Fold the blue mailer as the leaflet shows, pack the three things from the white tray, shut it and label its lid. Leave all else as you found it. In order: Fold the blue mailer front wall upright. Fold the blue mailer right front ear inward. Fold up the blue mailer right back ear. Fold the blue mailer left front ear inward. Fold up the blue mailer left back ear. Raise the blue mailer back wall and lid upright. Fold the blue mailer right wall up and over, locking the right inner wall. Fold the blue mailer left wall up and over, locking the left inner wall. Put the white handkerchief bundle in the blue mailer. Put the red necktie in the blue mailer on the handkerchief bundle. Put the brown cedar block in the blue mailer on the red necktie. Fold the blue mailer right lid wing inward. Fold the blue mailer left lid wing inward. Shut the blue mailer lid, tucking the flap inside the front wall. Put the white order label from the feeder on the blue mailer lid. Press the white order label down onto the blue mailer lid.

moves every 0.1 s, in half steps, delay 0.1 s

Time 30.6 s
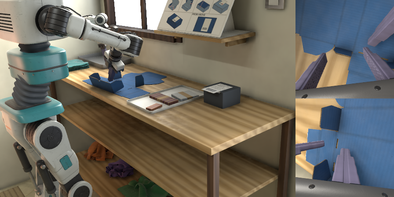C520 R441634712474581552553557437000e480567605 L447619729519598500447510416088e360559733

R504536493 L503556509506548503500
R507542487 L500572506503528503500e506518492
R509552483 L499570501e499520493
R509554483 L492544494
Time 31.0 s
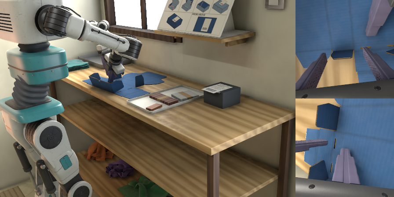C520 R441637711473579555552560440000e479570604 L447630730516599498425511435088e361561732

L485516490
R509556483 L483496488
L481488485
L475482479496502507500
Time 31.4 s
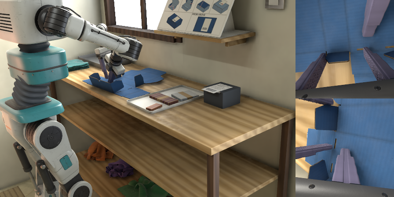C520 R441637711472578556552562441000e479571603 L445632728518598500425514435090e358563732

L470478476490502512500
L463478472484502518500
L457482472481504524500
L454486472479504528500
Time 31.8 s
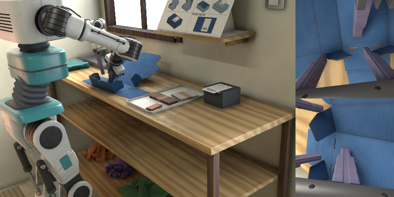C520 R441637711472578556551562441000e479571602 L440625724512599494424506435090e357560734

L456494470482502525500
L457508472490500512500
L463520475500500503500
L471528481507500499500
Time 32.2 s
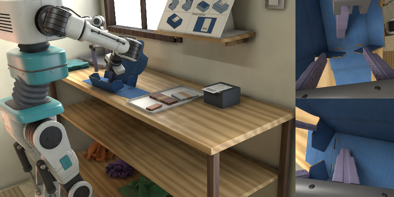C520 R441637711472578557552562441000e479571602 L432622719504599487423495437089e356559734

L482534487510498499460
L486540491507498502460
L489548491501500504460
L490554493500500503500
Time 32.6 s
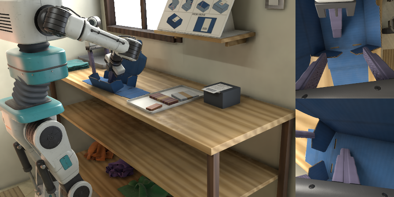C520 R441637711472578557552562441000e479571603 L430622717506600493423501436088e352559735

L492558494
L492550497499498501475
L490540495
L490538495498500504500
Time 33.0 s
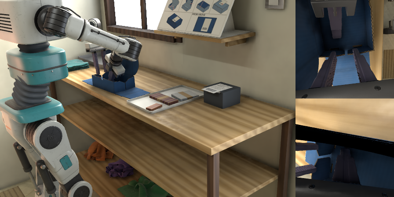C520 R441637711472577557552562441000e479571602 L430625717507600494423502436040e352560735

hold
hold
hold
R510518482
R516482476486502494500e517470498
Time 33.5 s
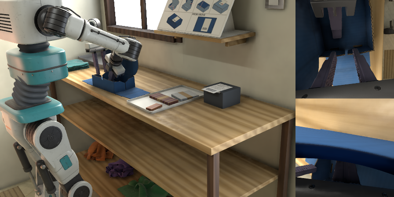C520 R441637711472577557552562441000e479571602 L430625717508600494423502436040e352561735

R534452454481502488500e531446490
R546424443482500484500e539432480
R556426431479500481500e538430473
R560434424476502481500e532434470
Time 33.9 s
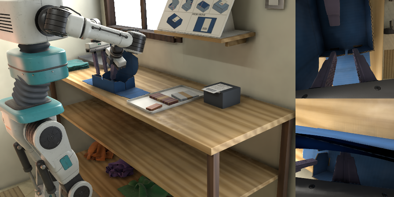C520 R447627703479585548555551434000e485562600 L430625717508600494423502436040e351561735

R563456415478502482500e528444460
R568478409478500482500
R571496403478500485500
R572506402478500485500
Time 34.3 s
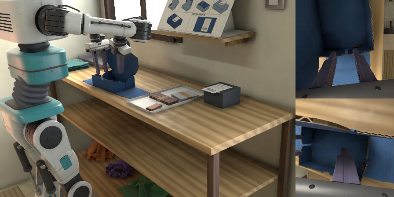C520 R461617685492593535560532427000e492550591 L430625717508600494423502436040e351560735

R572512402479500484500
R572512402479500484500e510476441
R572516402478500485500e507476444
R568524409478500485500
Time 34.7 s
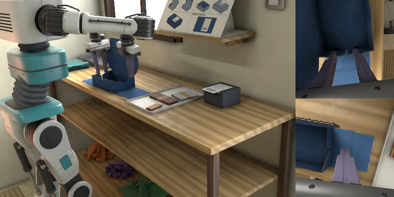C520 R476618663504598521563514424000e495545577 L430625717508600494423502436040e351560735

R549544435482498492500
R528562463486496502500
R515572483488496508500
R504570496490496507500
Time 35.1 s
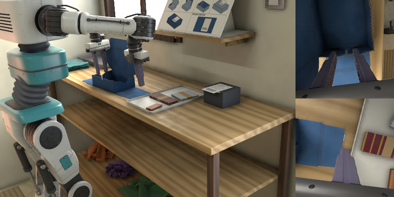C520 R487627648509599509565501424000e495546570 L430625717508600494423502436040e351560735

R500544503
R500516503499498501500
hold
hold
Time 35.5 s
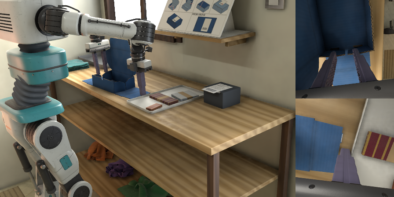C520 R488636647505600504567500425000e494550572 L430625717508600494423502436040e351560735

hold
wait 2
R501500501
hold
hold
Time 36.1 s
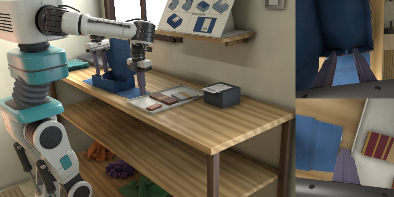C520 R488636647505600504567500425000e494550572 L430625717508600494423502436040e351560735

hold
R501516504496498507500
R501526504491496511500
R495520510493496507500
R490508515499498501500
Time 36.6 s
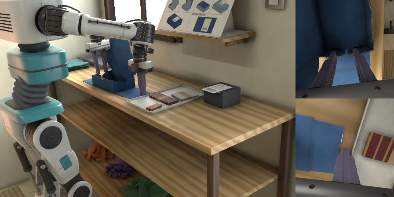C520 R488638647501600501568500426000e494551574 L430625717508600494423502436040e351560735

R491504514507500490500
R494502511518500481500e502494476
R494500511525498477500
R494496511529498478500
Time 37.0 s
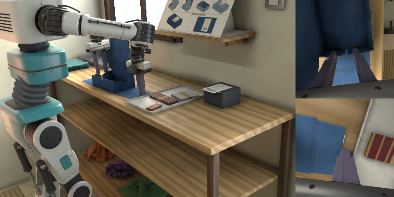C520 R487638648509599505568498426000e494551574 L430625717508600494423502436040e351560735

R493492513531502487500
R490488515534506498500
R487482518532506511500
R485480519531502521500
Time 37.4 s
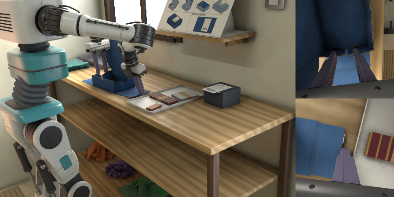C520 R487637648521594526565506425000e493552562 L430625717508600494423502436040e351560735

R482484522527500529500
R479488525525498532500
R474490530516492537500
R469492537509488538500
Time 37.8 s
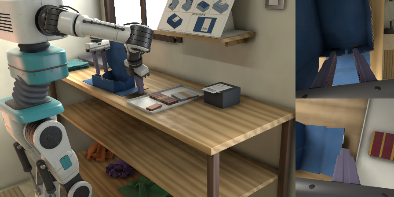C520 R485633650505590543560531426000e491551550 L430625717508600494423502436040e351560735

R462492547506488533500
R471486542505492526500e508500529
R471472539507498516500
R472458537508502506500
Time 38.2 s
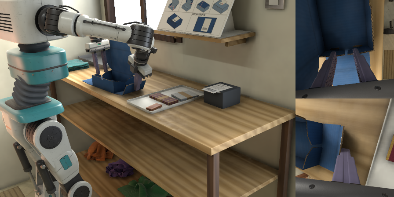C520 R479630657480586546556549433000e492551555 L430625717508600494424502436040e351560735

R472450537510502502500
R476450533507500502540
R485468522503500503540
R495492510501500501540
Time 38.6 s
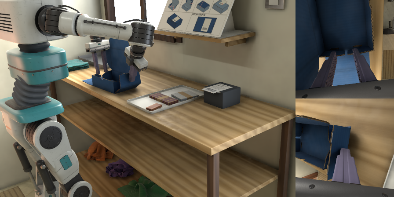C520 R473620664478583551554554435000e493549557 L430625717507600494423501436040e352560735

R500500503501500501540
R501502501500500500533
hold
R501502504
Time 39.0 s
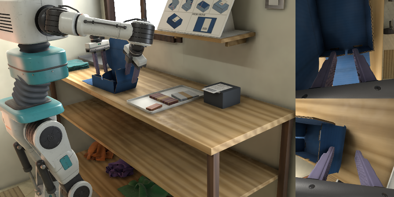C520 R473619665478583551554554435054e493549557 L430625717507600494423502436040e351560735

hold
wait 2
R487512518
R471522533500502500500
R465526539
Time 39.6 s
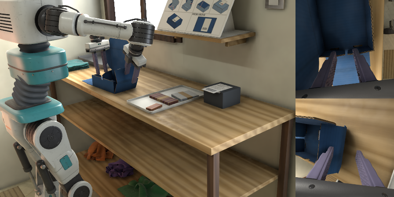C520 R472619666478583552554554436054e493549558 L430625717508600494423502436040e351560735

R465522539
R468518539494500497500e503506555
R471518536489500494500e502498567
R481526524481498488500
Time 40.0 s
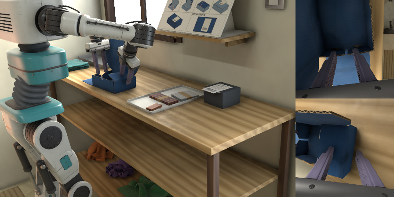C520 R464623675480583551553554435054e494552568 L430625717508600494423502436040e351560735

R491532511475498485490
R501536501471498484500
R504536496468498481500
R507532493467500479500
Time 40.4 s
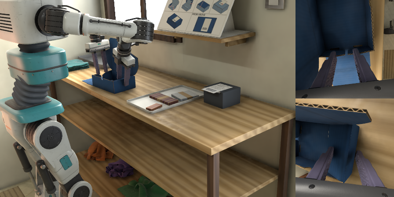C520 R461628677488592537559537428054e493550583 L430625717508600494423502436040e351560735

R507526493468500478500
R509520495469500479500
R507518496471500481500
R507512499482500487500
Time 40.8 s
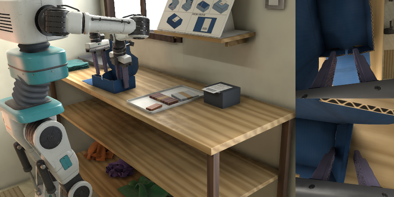C520 R462633676503599515563510423044e489548599 L430625717508600494423502436040e351560735

hold
hold
R501502501500500500463
hold
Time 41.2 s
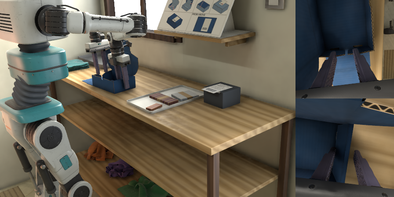C520 R463634676509599507563500422044e487548605 L430625717508600494423502436040e351560735

hold
hold
R501502504
hold
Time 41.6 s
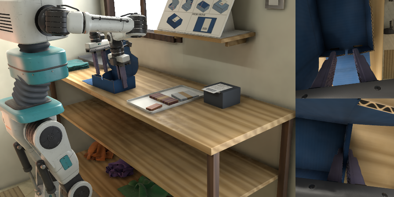C520 R463634675509599507563500422009e487548604 L430625717508600494423502436040e351560735

hold
R503498503497500503500
R501494501496500504500
R503504500e500494503
R504516499
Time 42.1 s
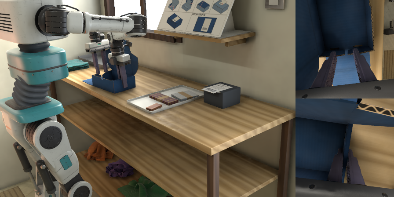C520 R463634675508599506563500423009e487548605 L430625717508599494424502436040e351560735

R503524497
R504532496
R504544493
R504552493
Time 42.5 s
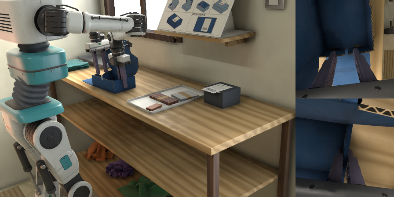C520 R463634675508599507563500423009e487547605 L430625717508600494424503436040e351560735

R504552493
hold
R503540492
hold
R503536492
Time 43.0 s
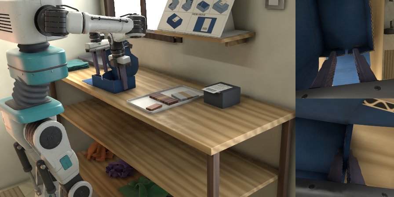C520 R463636675508599507563500423009e487549605 L430625717508600494424503436040e351561735

R502520496
R500506500497502503527
R501502501
hold
hold
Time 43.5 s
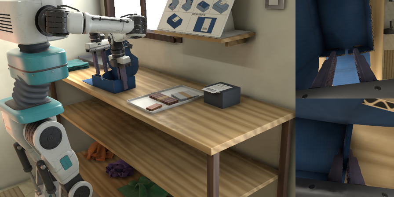C520 R463636675508599507563500422014e487549605 L430625717508600494424502436040e351561735

hold
hold
R501496501
R501468501
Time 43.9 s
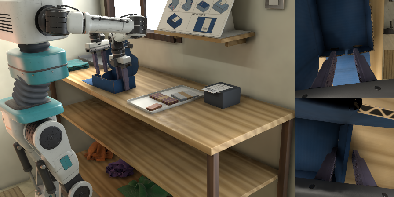C520 R463636675507600506563500422036e487549605 L430625717508600494424502436040e351561735

R501436501
R498422504e506456500
R497430508e501454507
R485464522e491480522
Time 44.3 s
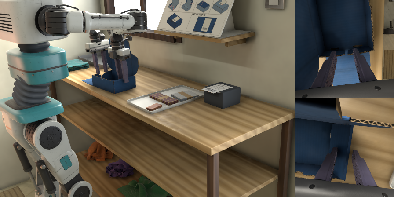C520 R463624676507600506563500422036e488543604 L430625717508600494424502436040e351560735

R476502533e484504532
R484526526
R497534511
R501532501
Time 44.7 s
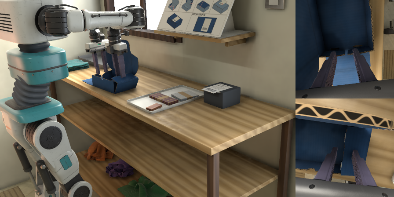C520 R459621680507600506563500422036e485541609 L430625717508600494424502436040e351560735

R503532500
R503540500
R503544500
R503524500
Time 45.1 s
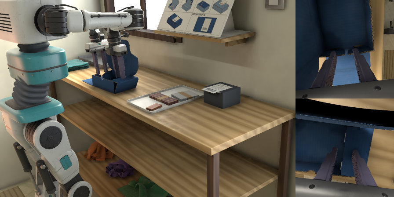C520 R459622680508600505563499422036e485542610 L430625717508600494424503436040e351560735

R504500499
R515486486
R523484475
R520514478e513498474
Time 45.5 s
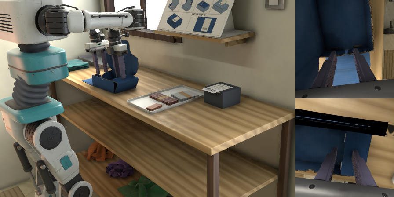C520 R460621679507600505563499422036e486542608 L430625717508600494423502436040e351561735

R513548488
R506568497
R504578499
R504584499499498501471
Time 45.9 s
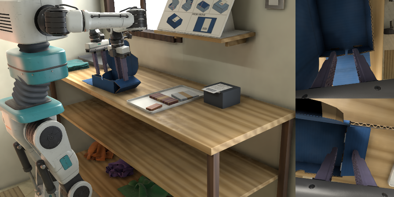C520 R463624676507600506563500422036e488542605 L430625717508600495423503436040e351560735

R503504509501500501500 L505506506499500501500
hold
hold
R496506507506500503516
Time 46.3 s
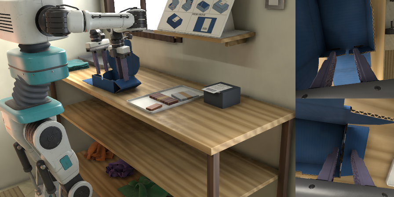C520 R464624675509600503562497422020e487542606 L431624718509599495424503436041e351560735

hold
hold
R500500506
hold
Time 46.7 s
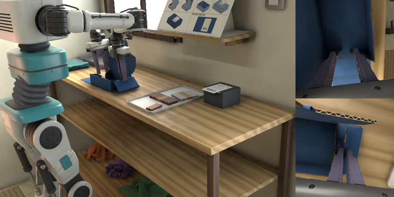C520 R463625676507600505563499422009e487543605 L431624718508599495424503436042e351560735

R501502501500500500500
hold
hold
R500502500500500500540 L493512504
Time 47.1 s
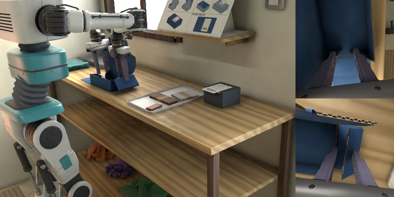C520 R464625676507600505563499422036e487543605 L431624718508600495423503436042e351560735

R500502500500500500540 L487512510
R500502500500500500540 L483514516
R499502501500500500533 L480516516
L480518516
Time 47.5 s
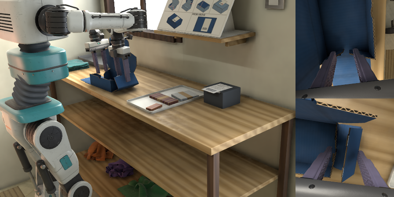C520 R464625676507600505563500422072e487543605 L430624720509599494423504436041e350560735

L480522516
R501502501 L484526509
R501502501501500501500 L489530503
R507500499513500505500 L490534498
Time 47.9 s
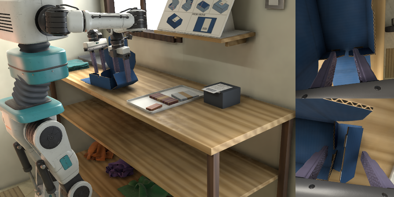C520 R463625676507600505563500422084e487543605 L427624722510599495423504436041e347559736

R510498496525502509500 L489538497
R512498492529502514500 L487542495
R510502493531500515500 L487544495
R507510496528500518500 L487546495
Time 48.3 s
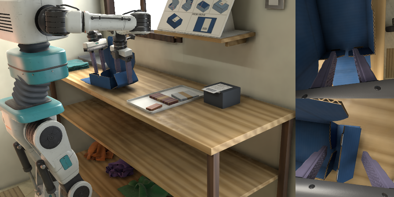C520 R465624675501598521561516423084e492545593 L427624722510599495423505436040e346560736

R507516496525500521500
R506518500525500523500e502522432
R503518503525498523500
R500518506523498522500
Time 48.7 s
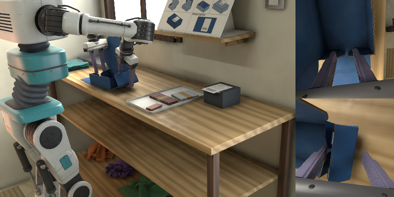C520 R466626673487591540557540429084e494550576 L427624722510599495423505436040e346560736

R498518507522500520500
R498512507514500512500 L486544497
R501506504504500504500
hold
